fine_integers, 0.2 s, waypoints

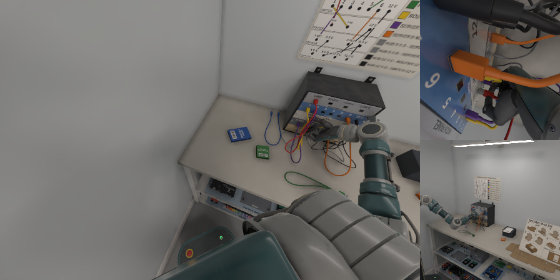R 379 -616 123, 95 31 -2, 0 -5 -100, 0, tips 18 34 107, 19 54 108, 7 45 63, -10 43 55, -22 42 50. Base. Camera 115 -33 633, 54 -21 -82, -37 -93 0
37891,-61589,12263,-13872,9579,-10068,9,1809,3439,10729,1882,5399,10781,661,4497,6284,-989,4324,5535,-2180,4172,5044,0,0,0

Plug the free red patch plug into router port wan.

38498,-61697,12267,-13756,9567,-10059,0,2027,5539,9426,2301,3722,9599,661,4495,6294,-1018,4289,5562,-2120,4107,5107,-2,-2,4
